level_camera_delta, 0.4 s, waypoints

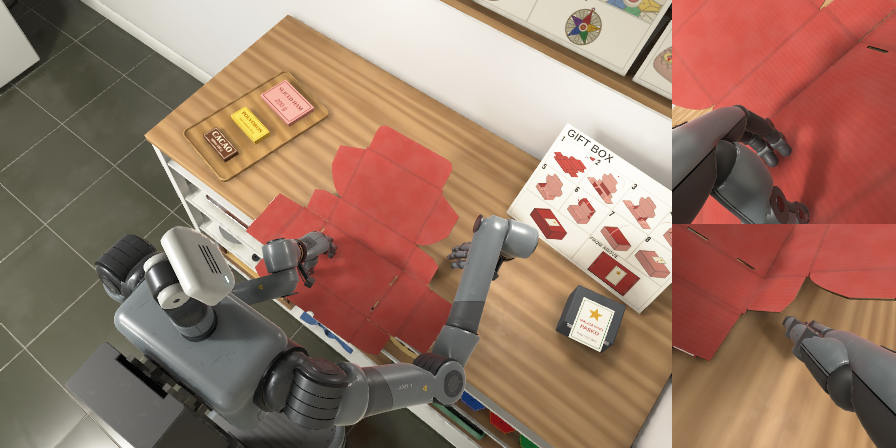R 333 1355 583, 25 93 -27, -63 37 68, 28, tips 58 103 74, 33 143 96, 6 153 102, -22 142 100. L -87 1406 652, 1 100 1, -65 1 -76, 51, tips 16 -14 124, 27 -82 125, 6 -81 124, -16 -81 121. Base. Camera 2245, -3 88 48, 100 3 0

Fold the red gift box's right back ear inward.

R503509489495496496499t500500500i500500499m500499501r499503496 L498515498499500501510t501508500i500500500m500497502r500500500 B500500500
